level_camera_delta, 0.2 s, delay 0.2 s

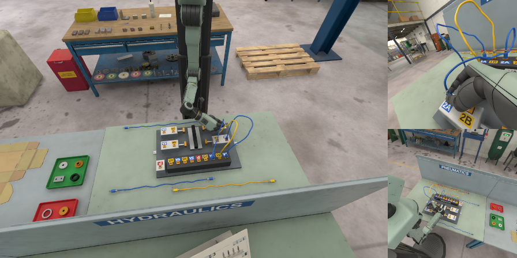R 178 938 784, 72 60 35, 45 -1 -89, 0, tips 21 45 147, 23 70 150, 8 55 75, -14 51 68. Base. Camera 1033, -1 79 62, 100 1 0

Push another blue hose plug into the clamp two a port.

R503514505502499502500t503533484i506463481m500500500r500500500 B500500500
